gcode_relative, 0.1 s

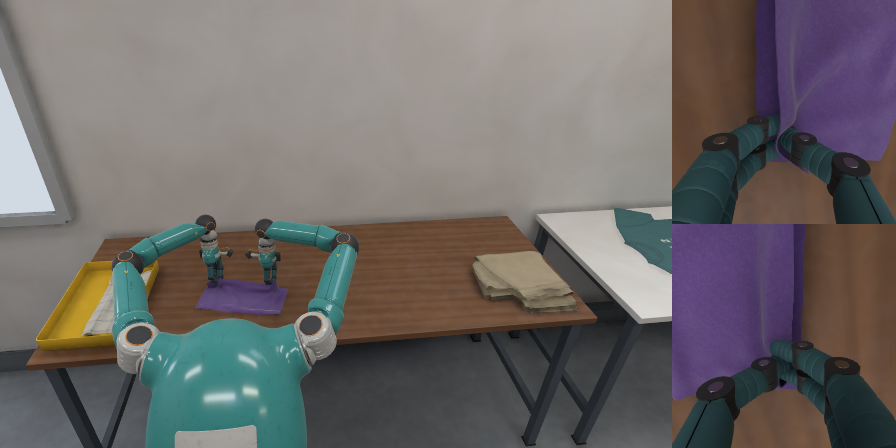R 544 -83 847, 2 0 -100, 98 -18 2, 0, tips 0 -2 144, 12 -3 145, -12 1 147. L 583 122 832, -16 -4 -99, -97 17 15, 0, tips 0 3 145, 12 -4 148, -12 -4 146. Base. Camera -756 -212 1877, 85 -8 -52, -9 -100 0

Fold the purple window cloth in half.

T1 G91 G1 X0.5 Y-1.3 Z-2.1 A-0.1 B0.5 C0.0 S0.0
